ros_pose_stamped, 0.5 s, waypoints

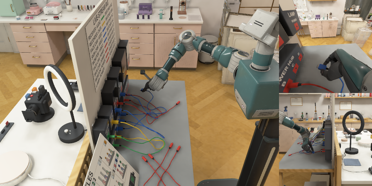R 535 -414 64, 53 -29 -80, -47 -88 1, 6, tips 16 32 124, 16 61 125, 7 45 62, -10 43 56, -22 42 51. Base. Camera 576 896 972, 0 -81 -58, -100 3 -3
pose: {position: {x: 0.5351, y: -0.4137, z: 0.0644}, orientation: {x: 0.920, y: -0.230, z: 0.306, w: 0.081}}
gripper: {position: 0.0059}
thumb: {thumb_x: 0.0156, thumb_y: 0.0319, thumb_z: 0.1240}
index: {index_x: 0.0156, index_y: 0.0609, index_z: 0.1253}
middle: {middle_x: 0.0068, middle_y: 0.0447, middle_z: 0.0625}
ring: {ring_x: -0.0100, ring_y: 0.0433, ring_z: 0.0560}
little: {little_x: -0.0215, little_y: 0.0419, little_z: 0.0513}
base: {forward: 0.0000, left: 0.0000, turn_left: 0.000}

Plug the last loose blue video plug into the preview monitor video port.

pose: {position: {x: 0.5617, y: -0.3783, z: 0.1560}, orientation: {x: 0.939, y: -0.110, z: 0.324, w: 0.042}}
gripper: {position: 0.0000}
thumb: {thumb_x: 0.0175, thumb_y: 0.0543, thumb_z: 0.1159}
index: {index_x: 0.0194, index_y: 0.0382, index_z: 0.1162}
middle: {middle_x: 0.0067, middle_y: 0.0443, middle_z: 0.0629}
ring: {ring_x: -0.0105, ring_y: 0.0428, ring_z: 0.0556}
little: {little_x: -0.0211, little_y: 0.0419, little_z: 0.0514}
